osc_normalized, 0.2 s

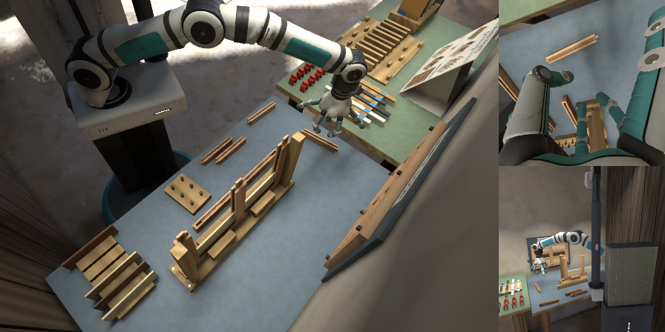R 397 631 166, 0 -1 -100, 67 -74 1, 52, tips 0 -34 146, 113 -36 129, 20 27 147, -20 28 146, -112 -37 129. Base. Camera 845 70 934, -46 27 -85, 44 89 5

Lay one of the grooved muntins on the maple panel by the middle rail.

[-0.100, 0.117, -0.228, 0.006, 0.000, -0.163, 0.34, 0.000, 0.000, 0.000, 0.000, 0.000, 0.000, 0.000, 0.000, 0.000, 0.000, 0.000, 0.000, 0.000, 0.000, 0.000, 0.000, 0.000, 0.000]
